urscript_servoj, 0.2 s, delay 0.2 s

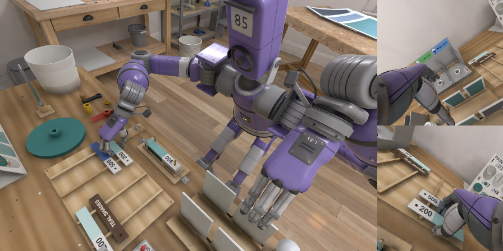R joints 117 64 -74 118 -121 76 -124, 559 -236 22, 2 0 -100, 100 -1 2, 32, tips 15 23 125, 24 70 125, 7 70 125, -10 40 66. L joints 155 55 -67 100 88 -106 44, 499 249 299, 0 0 -100, -100 0 0, 96, tips 15 12 123, 21 -106 124, 4 -106 125, -13 -107 122. Torso joints 251. Base. Camera 741 256 632, -54 -46 -71, -69 72 7
servoj([2.0478, 1.1210, -1.2937, 2.0647, -2.1184, 1.3222, -2.1719]) # right
rq_move(169) # right
set_thumb([0.015, 0.023, 0.125]) # right
set_index([0.024, 0.070, 0.125]) # right
set_middle([0.007, 0.070, 0.125]) # right
set_ring([-0.010, 0.040, 0.066]) # right
servoj([2.7139, 0.9663, -1.1748, 1.7518, 1.5357, -1.8553, 0.7649]) # left
rq_move(0) # left
set_thumb([0.015, 0.012, 0.123]) # left
set_index([0.021, -0.106, 0.124]) # left
set_middle([0.004, -0.106, 0.125]) # left
set_ring([-0.013, -0.107, 0.122]) # left
set_torso([0.251])
set_base([0.000, 0.000, 0.0000])

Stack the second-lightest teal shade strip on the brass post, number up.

servoj([2.0452, 1.1214, -1.2948, 2.0632, -2.1208, 1.3194, -2.1720]) # right
rq_move(185) # right
set_thumb([0.015, 0.029, 0.125]) # right
set_index([0.023, 0.065, 0.125]) # right
set_middle([0.007, 0.065, 0.125]) # right
